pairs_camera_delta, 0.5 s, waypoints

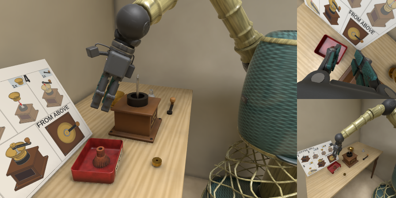R -136 4 531, -42 87 28, -18 -38 91, 42. Camera 388, 3 -92 -39

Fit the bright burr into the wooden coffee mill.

position x=+25 y=-111 z=+141 rotation rx=-0.2 ry=+24.9 rz=+8.6
